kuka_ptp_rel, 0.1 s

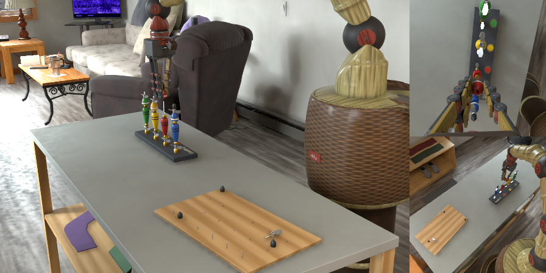R joints 31 26 25 75 0 54 45, 595 -342 216, 0 0 -100, -97 -24 0, 23. Torso joints 287. Base. Camera 1148 1339 628, -37 -88 -31, -92 39 -3

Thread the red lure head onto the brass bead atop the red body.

PTP_REL {A1 -0.04, A2 0.10, A3 0.08, A4 0.01, A5 0.00, A6 -0.18, A7 0.05}
GRIP(0.0)
